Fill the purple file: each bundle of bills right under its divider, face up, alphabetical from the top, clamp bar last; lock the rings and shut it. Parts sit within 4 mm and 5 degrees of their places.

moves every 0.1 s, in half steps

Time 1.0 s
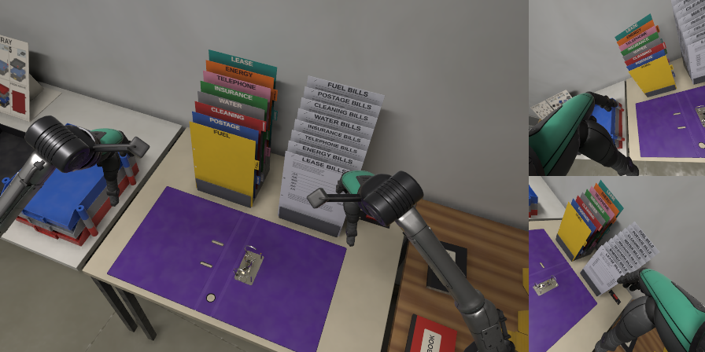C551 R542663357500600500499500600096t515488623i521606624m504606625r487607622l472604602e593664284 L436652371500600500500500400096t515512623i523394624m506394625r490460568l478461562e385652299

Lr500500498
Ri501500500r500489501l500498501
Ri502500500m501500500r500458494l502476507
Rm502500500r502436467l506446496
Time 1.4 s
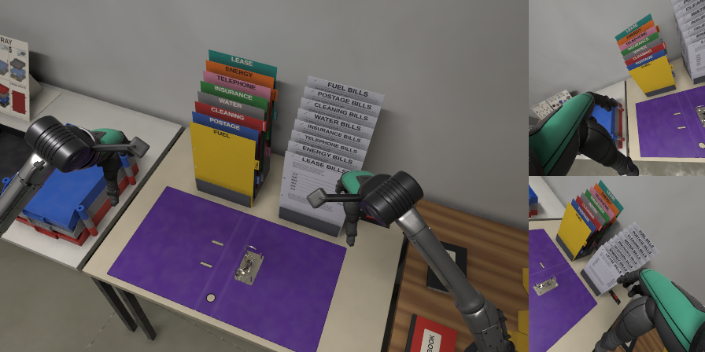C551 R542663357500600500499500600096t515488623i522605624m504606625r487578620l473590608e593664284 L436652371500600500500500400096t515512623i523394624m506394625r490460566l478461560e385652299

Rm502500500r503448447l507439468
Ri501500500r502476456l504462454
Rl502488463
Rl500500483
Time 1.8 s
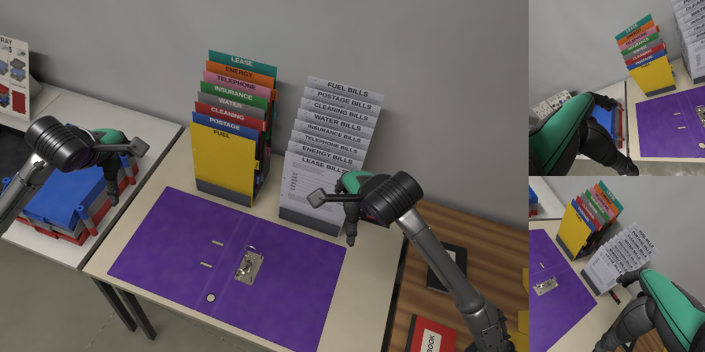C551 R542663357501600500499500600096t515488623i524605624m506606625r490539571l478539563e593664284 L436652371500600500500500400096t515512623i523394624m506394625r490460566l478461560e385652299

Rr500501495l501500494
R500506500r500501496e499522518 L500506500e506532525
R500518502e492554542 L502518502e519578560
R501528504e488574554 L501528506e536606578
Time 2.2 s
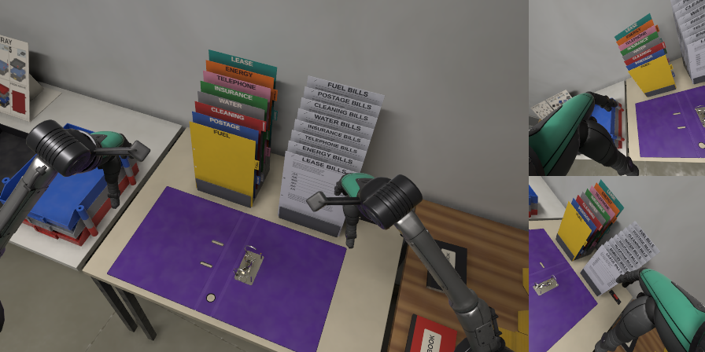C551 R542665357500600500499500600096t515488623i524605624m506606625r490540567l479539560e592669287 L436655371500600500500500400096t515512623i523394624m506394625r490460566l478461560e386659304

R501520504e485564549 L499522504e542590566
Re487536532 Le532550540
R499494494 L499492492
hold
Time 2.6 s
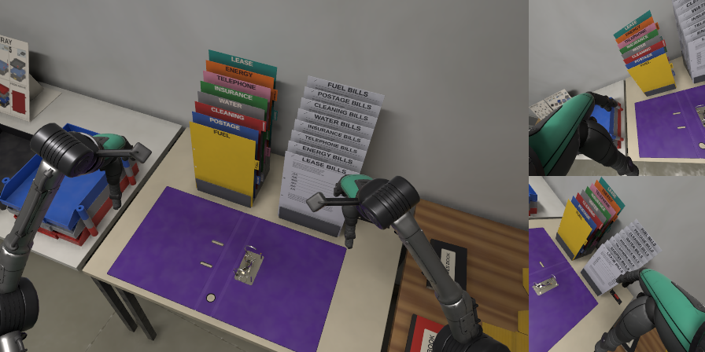C551 R542666358500600500499500600096t515488623i524605624m506606625r490540567l479539559e590678294 L436656372500600500500500400096t515512623i523394624m506394625r490460566l478461560e392672313

hold
R500500500
hold
Re494510513
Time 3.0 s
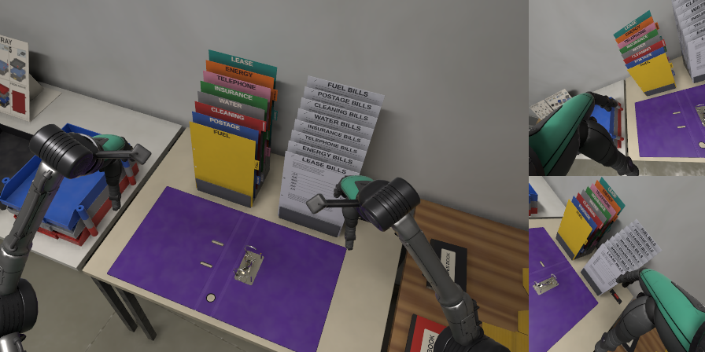C551 R542667357500600500499500600096t515488623i524605624m506606625r490540567l479539559e590678294 L436656372500600500500500400096t515512623i523394624m506394625r490460566l478461560e392671313

Re493516519
R498502500500502502500t500503501i500494501m500497500 L498502498502502498500t500497501i501506501m500503500
R493508507498504512500t500509501i500488501m500491500 L489514508503506491500t500491501i501512501m500509500e474516492
R487516518494508527500t500512501i500486501m500488500e507514495 L480528515506510485500t500488501i500514501m500512500
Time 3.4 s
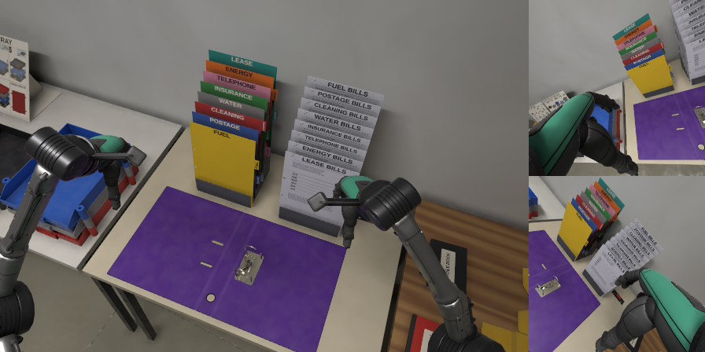C551 R541667358494600499500501600090t515494624i524596626m506600625r490540567l479539559e589680296 L435658372503600501498501400089t515506624i524404626m506400625r490460566l478461560e390673312

R480528529491512546500t500512500i500488500m500488500 L469540521507514479500t500488500i500512500m500512500
R477534536489516558500t500511500i500489500m500488500 L463544522509516476500t500489500i500511500m500512500
R477536538487518565500t500512500i500489500m500488500 L461544520511514476500t500488500i500511500m500512500
R479532536487520565500t500514500i500489500m500488500 L460542516511512478500t500486500i500512500m500512500
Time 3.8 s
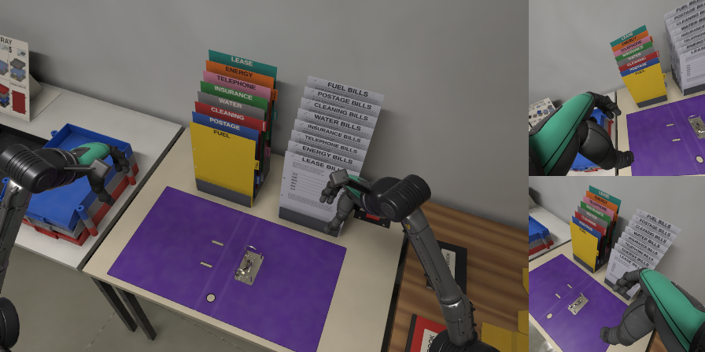C551 R535674365455589493509512599060t515508624i524582626m506585625r490540567l479539559e592687295 L428667377520598507488509401060t515492624i524418626m506415625r490460566l478461560e380684309

R482524531485522565500t500512500i500488500m500488500 L457542511511510478500t500488500i500512500m500512500
R484518529483522563500t500511500i500488500m500488500 L456540505513508478500t500489500i500512500m500512500
R488514528481522564500t500510500i500487500m500488500 L456538501513506478500t500490500i500513500m500512500
R491510524479522562500t500509500i500487500m500488500 L457536498511504478500t500491500i500513500m500512500
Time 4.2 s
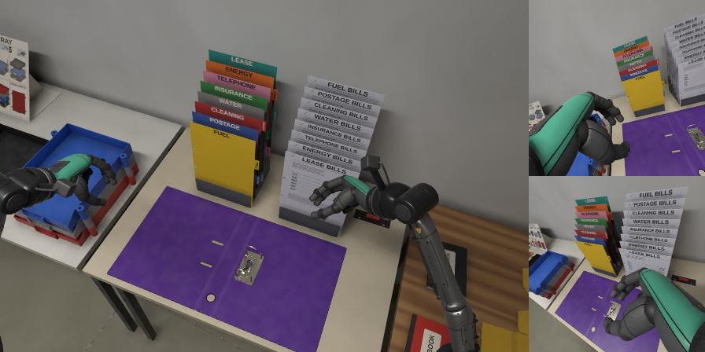C551 R531676371420560493515530594031t515522624i524566626m506570625r490540567l479539559e595695292 L420675378535593513485519403031t515478624i524434626m506430625r490460566l478461560e370696301

R497504521477522562500t500510500i500494500m500488500 L461538494507504479500t500490500i500506500m500512500
R499500518475520562500t500510500i500494500m500492500 L466538489507504477500t500490500i500506500m500507500
R503496518473520563500t500510500m500494500 L469536484504504475500t500490500m500505500e462534437
R504492516473520561500t500504500e507528481 L471536480502504473500t500496500m500503500
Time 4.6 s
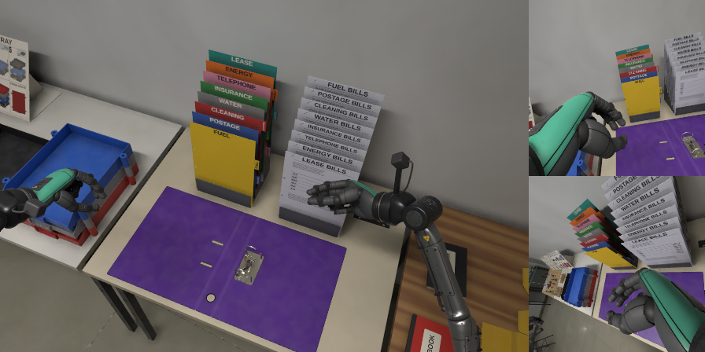C551 R530675375402519499510553584011t515534625i524559626m506560626r490540567l479539559e597701287 L414682376550585516486526404011t515466625i524441626m506440626r490460566l478461560e362705290

R506486513470518559500i500498499 L476536475498504472500i500502499m500501499
R508488511469516561500t500504499i499497499m500496499r500500498l500500499 L480538473496504472500t500495498i499503498m500504498r500500499l501499499
R512482510469514561500t500502500i500500499m500499500r500500499l500501500 L484534474494504471500t500498500i500500499m500501500
R513482506467512560500i500501500l500500501 L488532472491506469500i500499500
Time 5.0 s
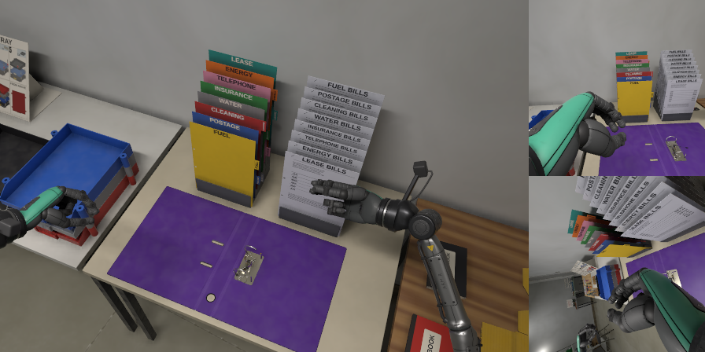C551 R532670378403478510491571570006t515536624i523557625m506557625r490540566l479539559e598705283 L410689371567573512489526404006t515464624i523443624m506442625r490460566l479461559e356709277

R513478504467510560500l500500501 L487530470489504467500i500498501
R512478502465508560500 L487530468489504467500
R514476502465504560500 L487528468487502470500
R518474501465502560500 L487528468487502470500e497526456
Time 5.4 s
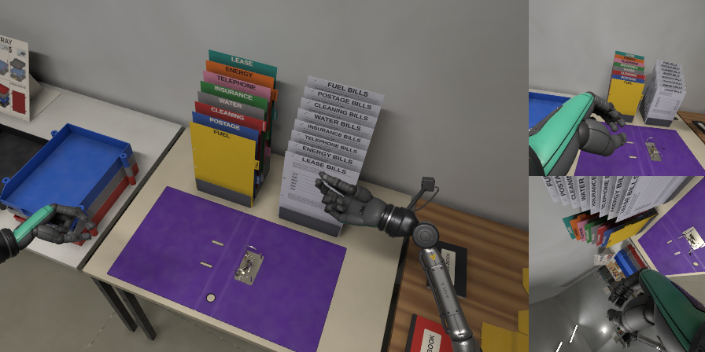C551 R535664379420445525463577551007t515536625i524558625m506558626r490540566l478539560e600708279 L408694364582557506493520402007t515464625i523442625m506442625r490460566l479460559e353712266

R518476499463500562500 L485528466486502472500
R518476499463498560500 L482528464486500474500
R518478497463496560500 L480526463486498476500
R518478497463494560500 L478524463487496478500
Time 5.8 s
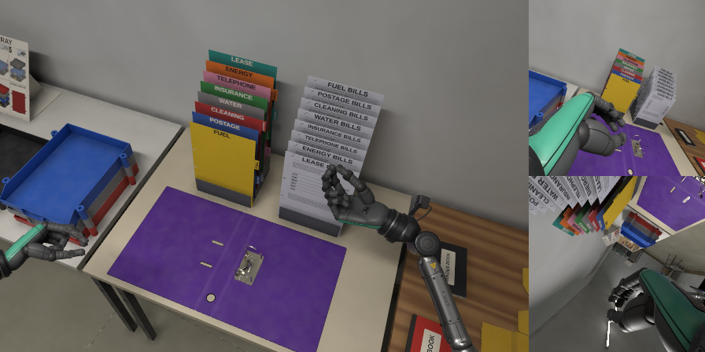C551 R540658380448426542431565530007t515536625i524558625m506558626r490540566l478539560e601710276 L405698356591542502497512401007t515464625i523442625m506442625r490460566l479460559e355722258

R518482497460492559500 L478522463489496481500
R518482495460490559500e506504483 L480520463490496485500
R518484495462488558500e504506485 L482518462490494489500
R518486497462488558500 L486516464491494493500
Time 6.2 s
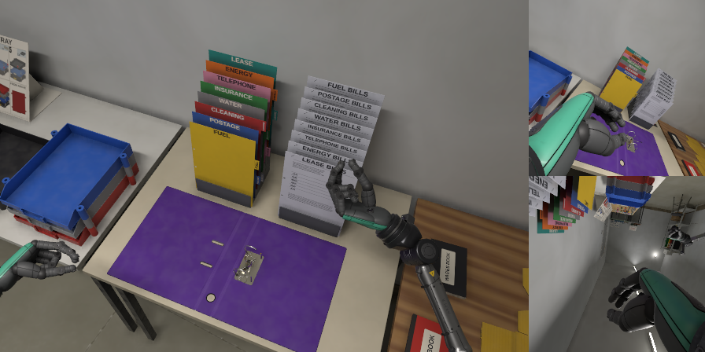C551 R545655380476425561408537509007t515536625i524558625m506558626r490540566l478539560e602712272 L401702349594533504503505400007t515464625i523442625m506442625r490460566l479460559e359731251

R518488497460486559500 L491514467491496495500
R518492497460484559500 L494512471491496497500
R516496498460484559500 L495506482
R516500498460484559500
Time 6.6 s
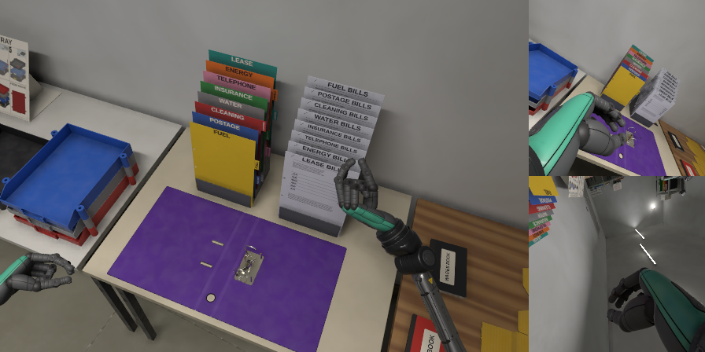C551 R550654380496440580400497493007t515536625i524558625m506558626r490540566l478539560e602714270 L400704344595531505505501400007t515464625i523442625m506442625r490460566l479460559e362735246

R516502500460482557500 L500500500
R514506500460482557500
R514510500460482557500
R514514500460482557500
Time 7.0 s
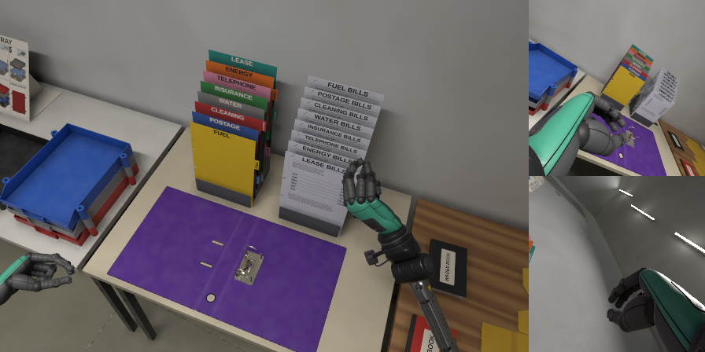C551 R553657381504466594411455487007t515536625i524558625m506558626r490540566l478539560e601717267 L400704344595531505505501400007t515464625i523442625m506442625r490460566l479460559e362735246

R514518500460482555500
R512520500459482553500
R512526500457482553500
R512528498457482553500
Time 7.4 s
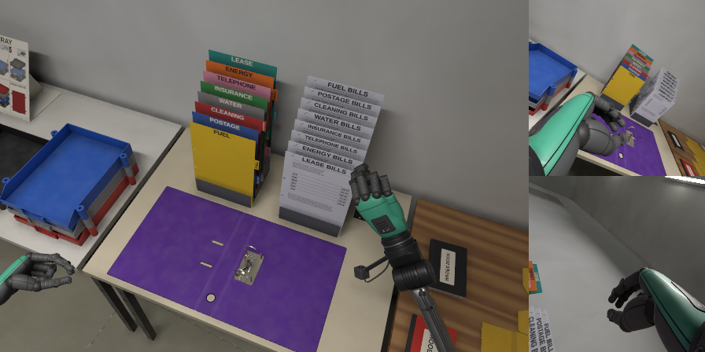C551 R556663381498496600436423495007t515536625i524558625m506558626r490540566l478539560e601719265 L400704344595531505505501400007t515464625i523442625m506442625r490460566l479460559e362735246

R510532499455484551500
R510536497455484551500
R507540495455484549500
R509542495455484549500e507490477
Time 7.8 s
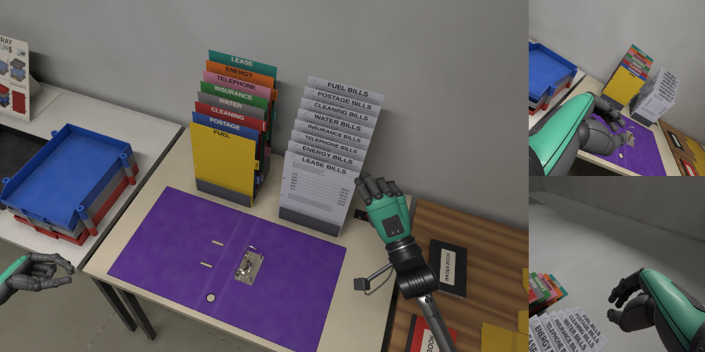C551 R557672380482524595466407517007t515536625i524558625m506558626r490540566l478539560e603717260 L400704344595531505505501400007t515464625i523442625m506442625r490460566l479460559e362735246

R507544491453484548500e508480474
R506546489452486546500e512470470
R504548485452486546500e511466468
R504550483450484546500e506484475
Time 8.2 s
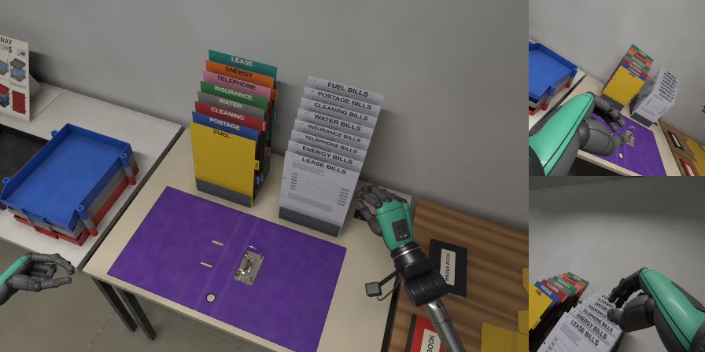C551 R558682377461545581494411546007t515536625i524558625m506558626r490540566l478539560e605712254 L400704344595531505505501400007t515464625i523442625m506442625r490460566l479460559e362735246

R505548479450484544500e499508480
R504548473450484542500
R503546467450484542500
R505546463449484540500
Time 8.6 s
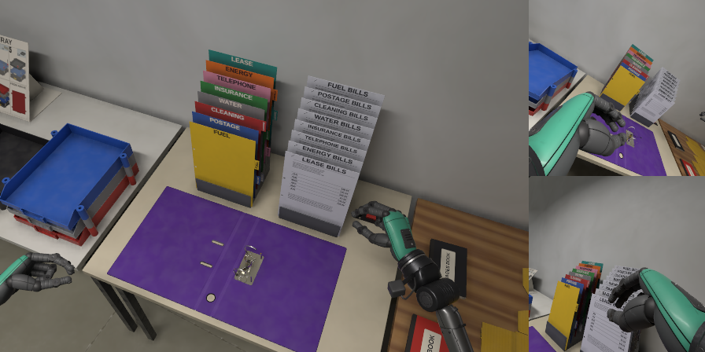C551 R558693371437554557510433574007t515536625i524558625m506558626r490540566l478539560e604716251 L400704344595531505505501400007t515464625i523442625m506442625r490460566l479460559e362735246

R504542459449482540500
R505538455449482540500
R504534447451480538500
R506530443451478538500e493516483
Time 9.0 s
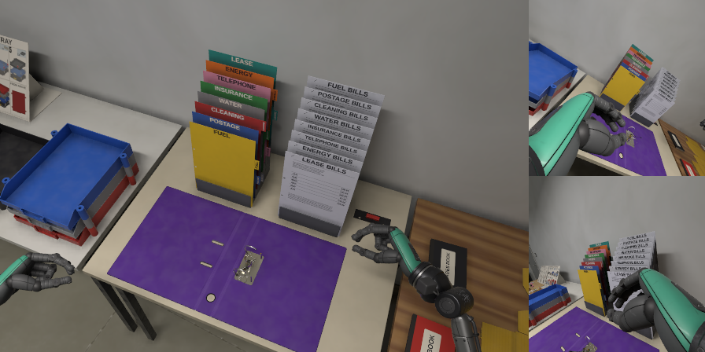C551 R558700360417548529513466593007t515536625i524558625m506558626r490540566l478539560e602722248 L400704344595531505505501400007t515464625i523442625m506442625r490460566l479460559e362735246

R507526438451478538500e495512481
R507520442456480533500e495510482
R505512463474486518500
R500502486491494505500
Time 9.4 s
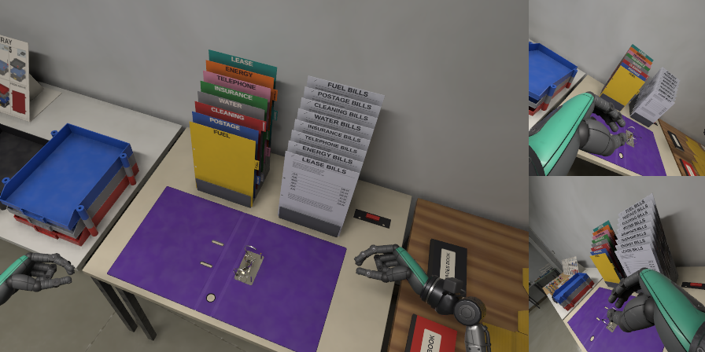C551 R558703349407536508505491599007t515536625i524558625m506558626r490540566l478539560e600724245 L400704344595531505505501400007t515464625i523442625m506442625r490460566l479460559e362735246

hold
hold
R502504490493496505500
R503508479486492512500
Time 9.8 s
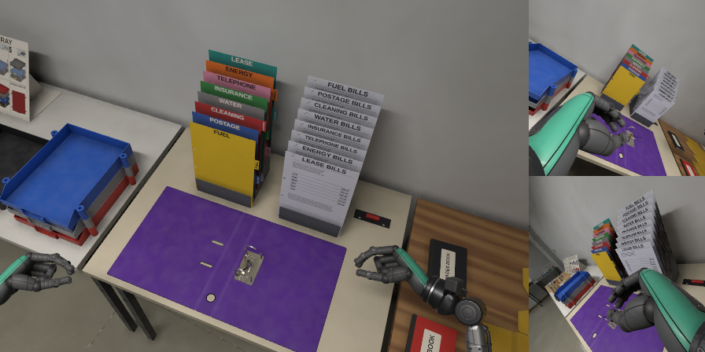C551 R558704348406534505504495600007t515536625i524558625m506558626r490540566l478539560e600724245 L400704344595531505505501400007t515464625i523442625m506442625r490460566l479460559e362735246

R503506481487494510500
hold
hold
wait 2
B503502497
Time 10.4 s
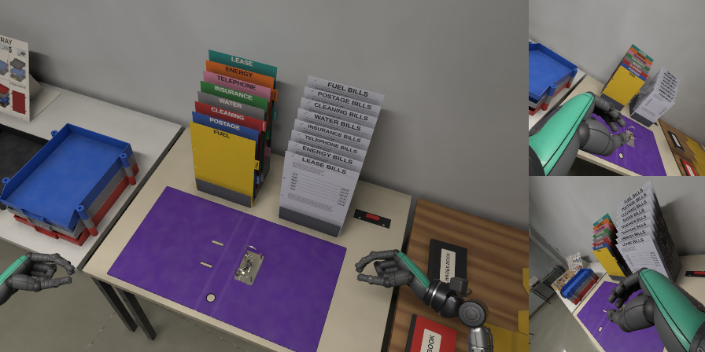C551 R559704346405531502502499600007t515536625i524558625m506558626r490540566l478539560e600725244 L400704344595531505505501400007t515464625i523442625m506442625r490460566l479460559e362735246

B509505493
B516508488
B522512483
B528515478
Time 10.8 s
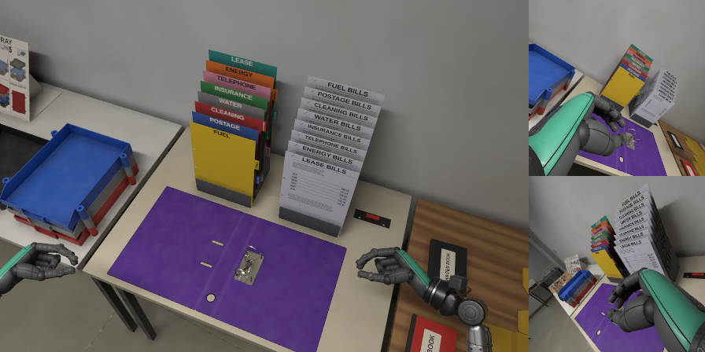C551 R559704349405531505505499600007t515536625i524558625m506558626r490540566l478539560e597725246 L400704352595531502502501400007t515464625i523442625m506442625r490460566l479460559e359735255

B534518473
B538519470
B542521467
B544523465
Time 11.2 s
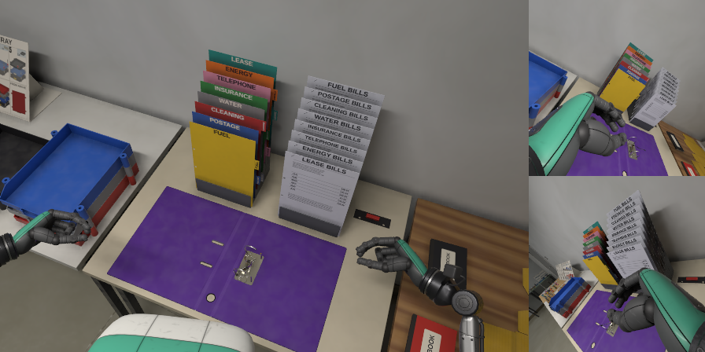C551 R560704357406531513513499599007t515536625i524558625m506558626r490540566l478539560e590725251 L402704373595531494494501400007t515464625i523442625m506442625r490460566l479460559e354735280

B547524463
B548525462
B548524462
B547524463
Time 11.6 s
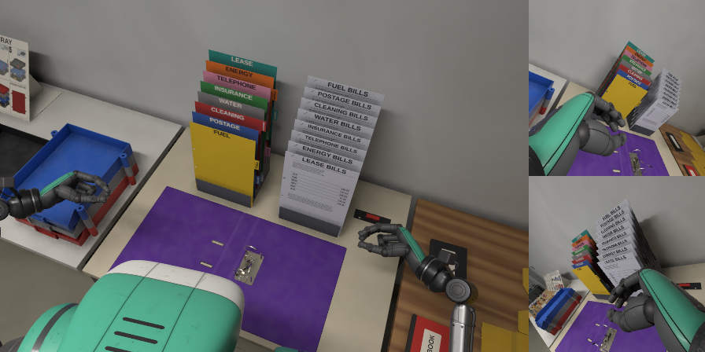C551 R563704367408532523524499597007t515536625i524558625m506558626r490540566l478539560e581725259 L407704400594531484483501401007t515464625i523442625m506442625r490460566l479460559e349735312

B545523464
B542522467
B538520470
B534517473
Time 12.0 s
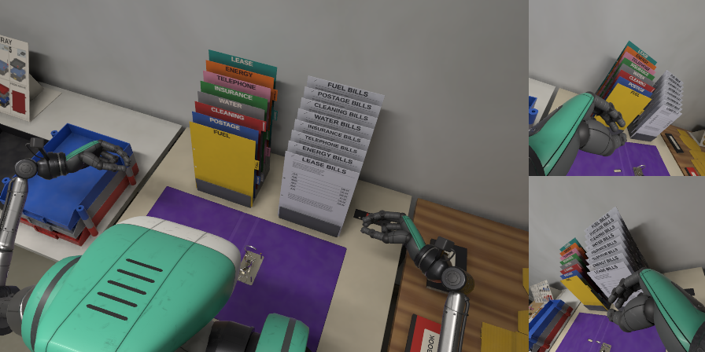C551 R567704376410532531533499594007t515536625i524558625m506558626r490540566l478539560e574725266 L415704424592531475474501404007t515464625i523442625m506442625r490460566l479460559e348735342

B528515477
B522512482
B516509488
B510505492
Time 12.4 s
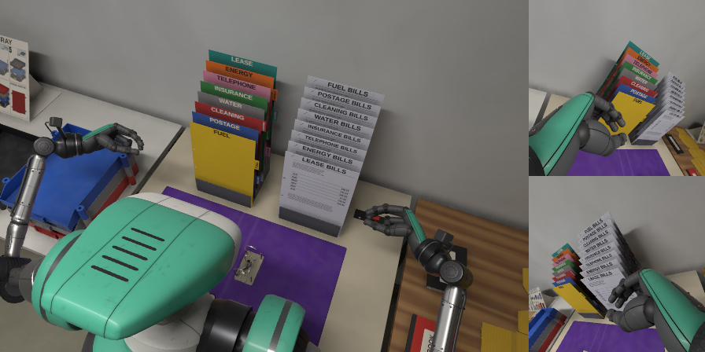C551 R569704381412532536538499593007t515536625i524558625m506558626r490540566l478539560e571725271 L420704437590531470468501405007t515464625i523442625m506442625r490460566l479460559e349735358

hold
hold
hold
hold
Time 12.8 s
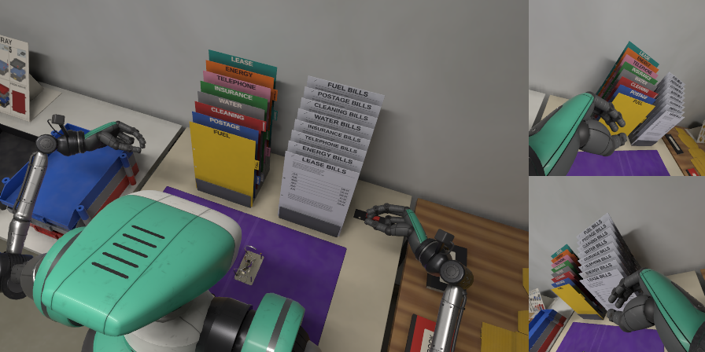C551 R569704381412531537538499592007t515536625i524558625m506558626r490540566l478539560e571725271 L421704437590531470468501405007t515464625i523442625m506442625r490460566l479460559e349735360

R498500502
hold
hold
hold
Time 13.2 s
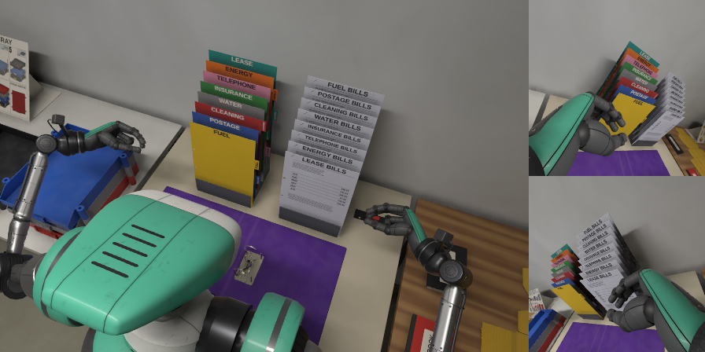C551 R569704381412531537538499592007t515536625i524558625m506558626r490540566l478539560e571725271 L421704438590531470468501405007t515464625i523442625m506442625r490460566l479460559e349735360

hold
Re496518511
Re491538524
R502500500e487552534
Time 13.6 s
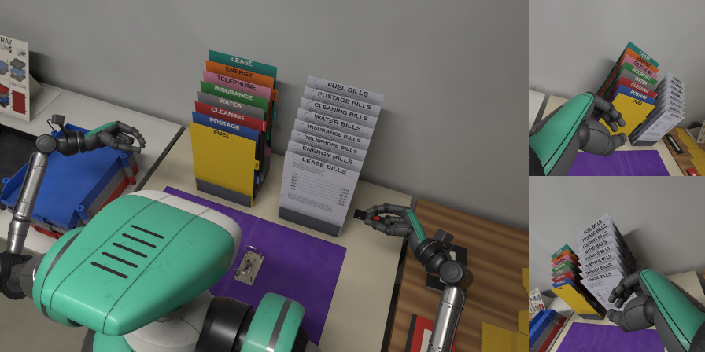C551 R569704381412531537538499592007t515536625i524558625m506558626r490540566l478539560e570728273 L421704437590531470468501405007t515464625i523442625m506442625r490460566l479460559e349735360

Re484554541
Re483554547
Re479552552
R500500498e478550556
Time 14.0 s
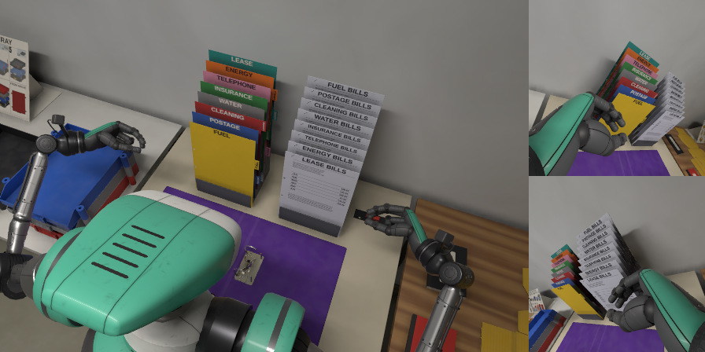C551 R569704381412531536538499592007t515536625i524558625m506558626r490540566l478539560e566739282 L421704437590531470468501405007t515464625i523442625m506442625r490460566l479460559e349735360

Re484534543
R500500500
hold
hold
